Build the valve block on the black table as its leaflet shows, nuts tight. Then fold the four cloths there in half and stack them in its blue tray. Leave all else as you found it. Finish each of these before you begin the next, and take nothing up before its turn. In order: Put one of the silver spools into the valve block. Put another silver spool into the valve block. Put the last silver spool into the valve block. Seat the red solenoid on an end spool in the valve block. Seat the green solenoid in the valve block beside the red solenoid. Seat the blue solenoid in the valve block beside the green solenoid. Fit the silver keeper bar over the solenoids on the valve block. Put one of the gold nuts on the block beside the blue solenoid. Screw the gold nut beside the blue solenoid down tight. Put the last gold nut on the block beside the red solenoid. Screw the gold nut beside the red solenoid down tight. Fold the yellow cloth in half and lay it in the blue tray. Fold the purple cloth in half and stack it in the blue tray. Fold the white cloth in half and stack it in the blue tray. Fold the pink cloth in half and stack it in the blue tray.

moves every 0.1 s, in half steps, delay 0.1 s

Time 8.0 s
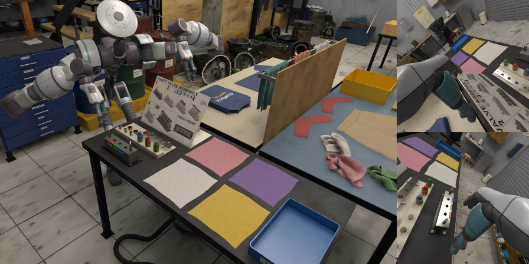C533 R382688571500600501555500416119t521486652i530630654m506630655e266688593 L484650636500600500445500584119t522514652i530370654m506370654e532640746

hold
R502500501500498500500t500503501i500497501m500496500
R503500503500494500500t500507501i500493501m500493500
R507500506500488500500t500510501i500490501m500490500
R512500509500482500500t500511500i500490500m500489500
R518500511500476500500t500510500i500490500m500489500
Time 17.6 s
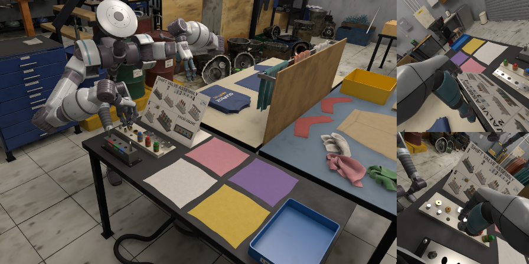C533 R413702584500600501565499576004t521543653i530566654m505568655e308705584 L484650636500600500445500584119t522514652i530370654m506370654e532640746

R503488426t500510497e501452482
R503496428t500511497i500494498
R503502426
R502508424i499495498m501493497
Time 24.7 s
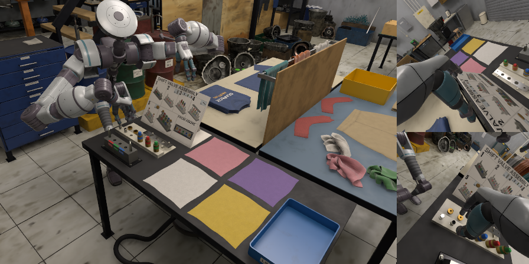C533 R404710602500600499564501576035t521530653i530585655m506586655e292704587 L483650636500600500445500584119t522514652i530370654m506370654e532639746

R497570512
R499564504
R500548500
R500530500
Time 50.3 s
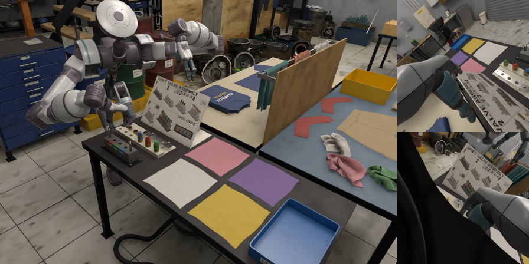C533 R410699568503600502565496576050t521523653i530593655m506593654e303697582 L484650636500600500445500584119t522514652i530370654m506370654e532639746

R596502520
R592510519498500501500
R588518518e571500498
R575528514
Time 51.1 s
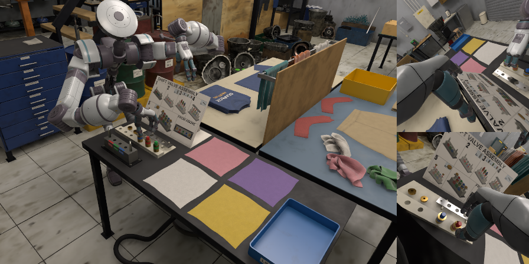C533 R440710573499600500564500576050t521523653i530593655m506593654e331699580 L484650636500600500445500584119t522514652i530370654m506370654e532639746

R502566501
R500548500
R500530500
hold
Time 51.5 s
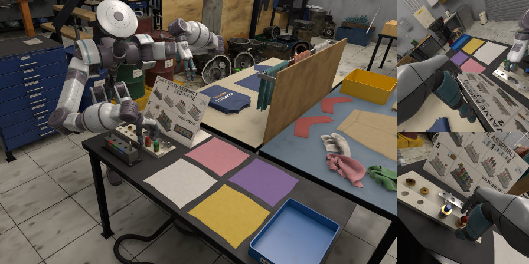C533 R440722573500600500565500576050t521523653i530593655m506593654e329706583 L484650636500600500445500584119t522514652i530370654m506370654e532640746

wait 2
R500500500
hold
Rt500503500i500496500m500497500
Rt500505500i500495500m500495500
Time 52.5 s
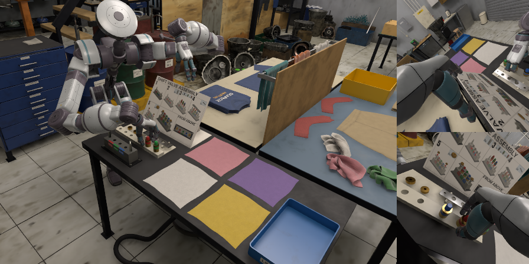C533 R440723573500600500565500576037t521528653i530585655m506587654e329707583 L484650636500600500445500584119t522514652i530370654m506370654e532639746

Rt500504500i500494500m500495500
Rt500505500i500494500m500495500
Rt500505500i500494500m500495500
Rt500505500i500500499m500495500
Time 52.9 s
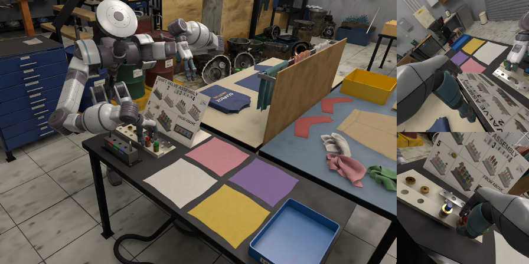C533 R440723573500600500565500576026t522533653i530578655m506580654e329707583 L484650636500600500445500584119t522514652i530370654m506370654e532639746

Rt500505500m500501500
Rt500505498i500494498m500499499
Rt500510497i500490498m500497498
Rt500510497i500489498m500495498
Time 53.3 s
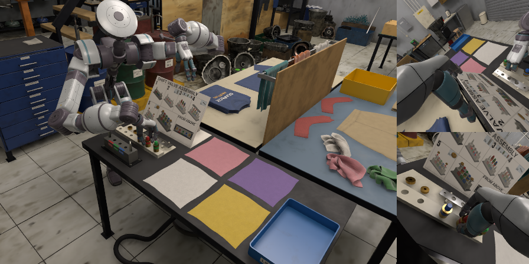C533 R440723573500600500565500576022t522536653i530577654m506580654e329706583 L483650636500600500445500584119t522514652i530370654m506370654e532639746

Ri499492498
hold
Rt501510497
Rt502511497m501495499
Ri500492498
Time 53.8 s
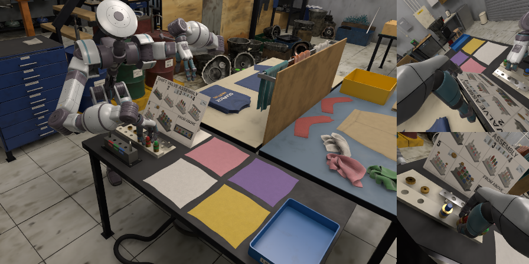C533 R440723573500600500565500576020t521537653i530575654m505579654e329707583 L484650636500600500445500584119t522514652i530370654m506370654e532639746

Rt502512497
R501496498t501512497
R500492500m500495498
R500486500t501513497i499491497
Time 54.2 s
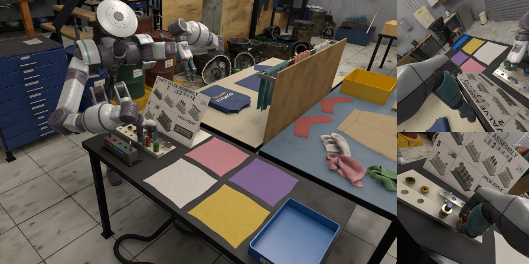C533 R440723573500600500565500576020t522537653i530575655m506579655e329707583 L484650636500600500445500584119t522514652i530370654m506370654e532639746

R498480499t501514496
R500474500t501515496i499490497m500494498
R500472500
R500474500e500482492
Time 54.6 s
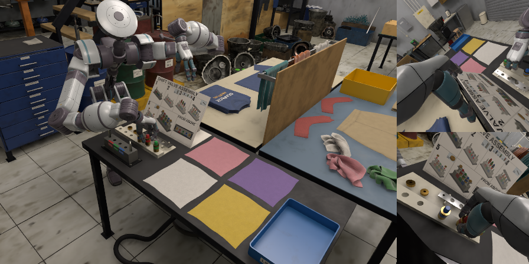C533 R440719573500600500565500576019t522537653i530575654m505579654e329705583 L484650636500600500445500584119t522514652i530370654m506370654e532639746

R498476499
R492464498
R488452497
R480450497
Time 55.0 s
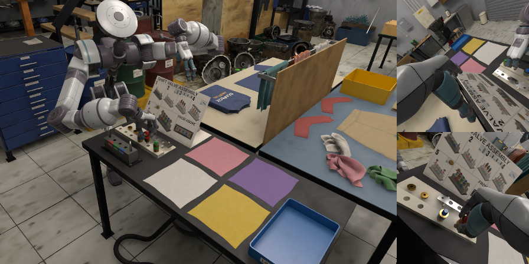C533 R439712573500600500565500576019t522537653i530575655m505579655e329702581 L484650636500600500445500584119t522514652i530370654m506370654e532640746

R473456499
R458464503
R444468510
R430474514
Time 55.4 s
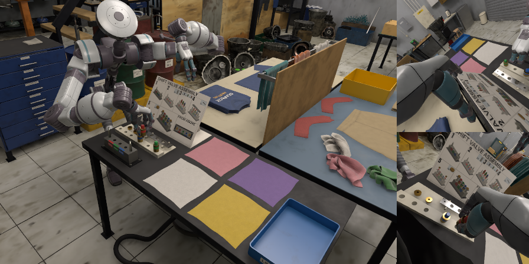C533 R433704573500600500565500576019t522537653i530575655m505579655e326698580 L484650636500600500445500584119t522514652i530370654m506370654e532640746

R425476515
R425480511
R427486503
R432494490e436492506
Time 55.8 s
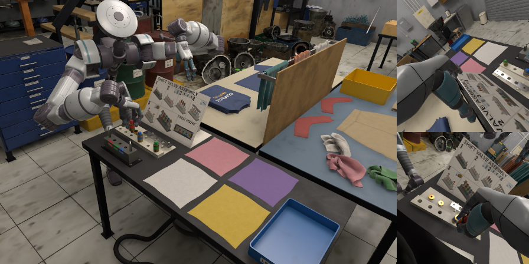C533 R418699576500600499565500576019t522537653i530575655m505579655e313698580 L483650636500600500445500584119t522514652i530370654m506370654e532640746

R435500478
R437506471
R438510469
R450516470
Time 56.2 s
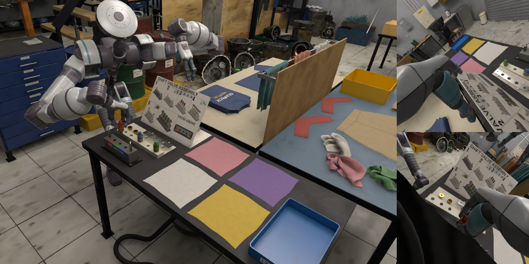C533 R405700571500600500565500576019t522537653i530575655m505579655e301697582 L484650636500600500445500584119t522514652i530370654m506370654e532640746

R465518476
R482520483
R491516487
R497510495
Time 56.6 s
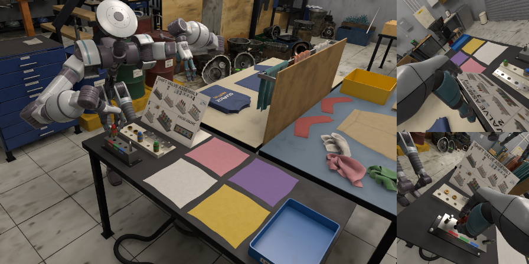C533 R398704567500600500565500576019t522537653i530575655m505579655e295698584 L483650636500600500445500584119t522514652i530370654m506370654e532640746

hold
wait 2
R500500500
R500502500
R500504500501500498500
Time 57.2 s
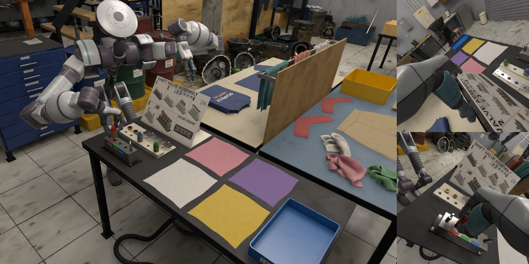C533 R398704566500600500565500576019t522537653i530575655m505579655e294698584 L484650636500600500445500584119t522514652i530370654m506370654e532640746

R499506502501500496500
R499508502501500496500
R499506502501500496500i500491497m501494497
R499504502
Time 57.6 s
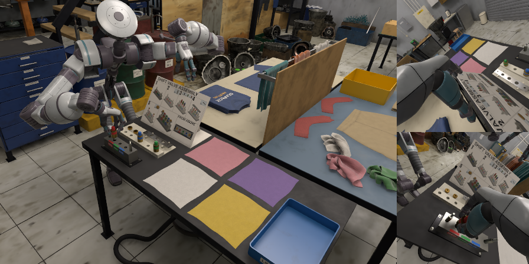C533 R398706567502600501565498576019t522537653i530575655m505579655e293699585 L484650636500600500445500584119t522514652i530370654m506370654e532640746

R500504500
R500506500
R500508500
R498508499
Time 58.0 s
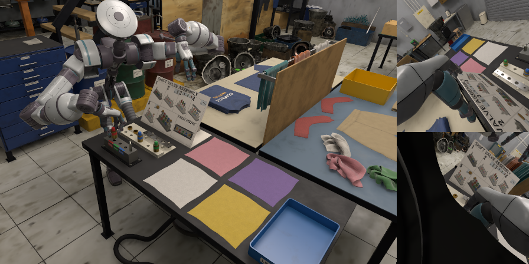C533 R398707567503600501565498576019t522537653i531574654m506579654e293700585 L484650636500600500445500584119t522514652i530370654m506370654e532640746

R498506499
R500506500
R500508500
R500510500
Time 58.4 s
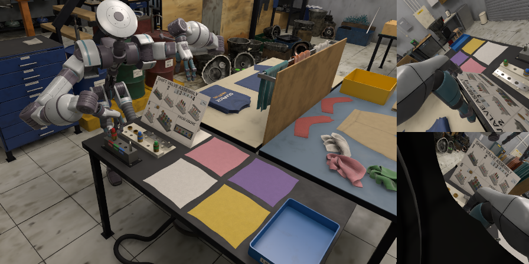C533 R398709567503600501565498576019t522537653i531574654m506579654e292700586 L484650636500600500445500584119t522514652i530370654m506370654e532640746

R500508500
R502506501
R500504500
hold
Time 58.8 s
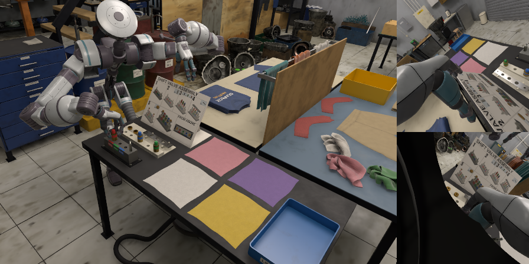C533 R398710567503600501565498576019t522537653i531574654m506579654e292701586 L484650636500600500445500584119t522514652i530370654m506370654e532640746

R500500500
hold
hold
Rt500507499i499496499m500497499
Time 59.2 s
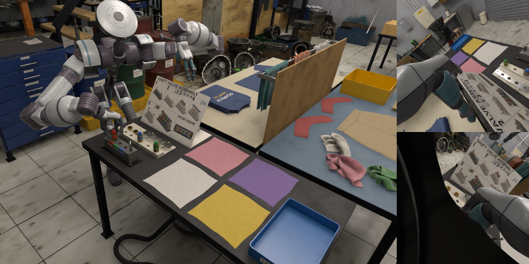C533 R398711567503600501565498576019t522537653i531574654m506579654e292701586 L484650636500600500445500584119t522514652i530370654m506370654e532640746

Rt500501500i500499500m500499500
Rt500499500i500501500m500501500
hold
R500500500i500501500m500501500
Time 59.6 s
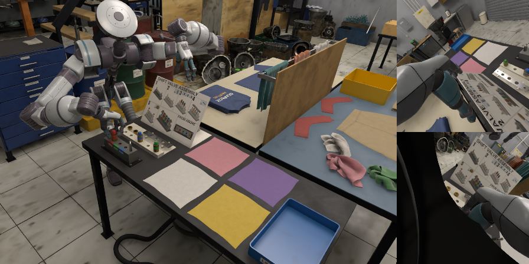C533 R398711567503600501565498576022t522535653i531575655m506580655e292701586 L484650636500600500445500584119t522514652i530370654m506370654e532640746

Rt500499500i500502500m500501500
Rt500495500i500505500m500505500
Rt500490500i500512500m500508500
Rt500489500i500514500m500511500
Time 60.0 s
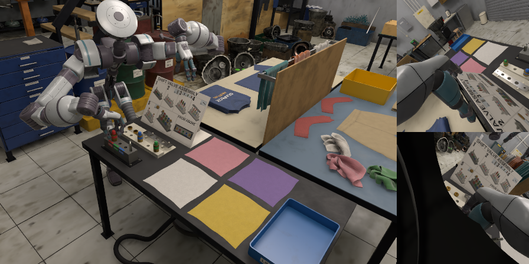C533 R398711567503600501565498576029t521532653i531579655m506583654e292701586 L484650636500600500445500584119t522514652i530370654m506370654e532640746

Rt500492500i499512500
Rt500497500m500505500
hold
hold
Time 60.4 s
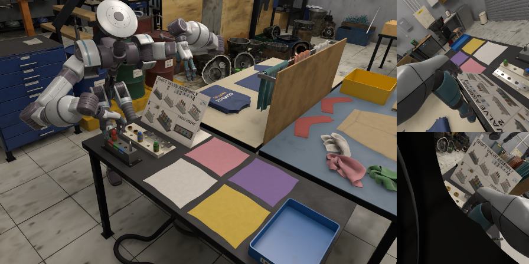C533 R398711567503600501565498576050t521523653i530593655m506593655e292701586 L484650636500600500445500584119t522514652i530370654m506370654e532640746

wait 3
R500490500
R500476500
R500454500
R499438502e510470486
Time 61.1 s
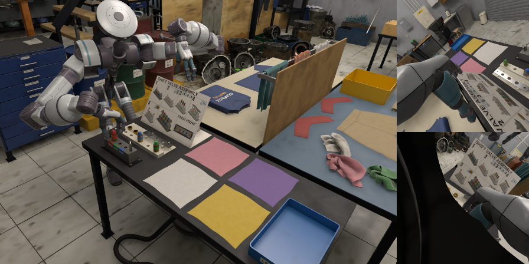C533 R398708567503600501565498576050t521523653i530593655m506593655e292701586 L484650636500600500445500584119t522514652i530370654m506370654e532640746

R499438502
R504450499
R525470499
R548482498499500502500
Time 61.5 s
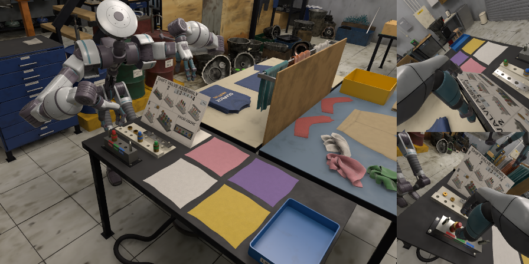C533 R398696567503600501565498576050t521523653i530593655m506593655e295696583 L483650636500600500445500584119t522514652i530370654m506370654e532640746

R573490499499500504500
R590492497
R599494495499500502500
R599496495498500501500
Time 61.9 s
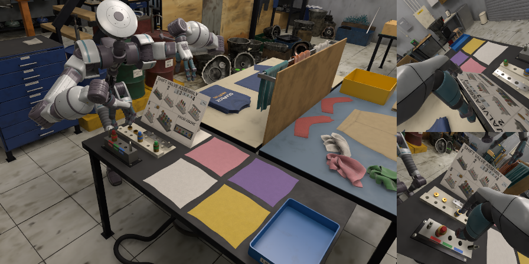C533 R414694566501600501565499576050t521523653i530593655m506593655e308694580 L484650636500600500445500584119t522514652i530370654m506370654e532640746

R595500494
R590504495e578486494
R589514493e573488499
R588520490
